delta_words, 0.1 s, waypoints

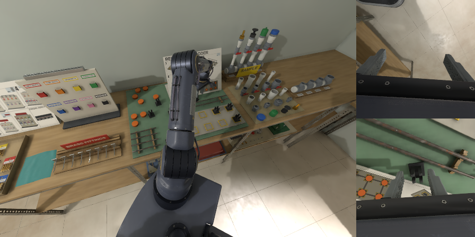R 149 660 683, -2 100 3, -74 1 -68, 44. L -463 481 -263, 0 100 0, -41 0 -91, 110. Base. Head -66 54. Camera 745, 0 81 58, 100 0 0

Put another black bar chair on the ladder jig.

R left 12 down 3 away 12 tipnear 2 ccw 3 tipright 1 L right 0 tipaway 0 B500500501
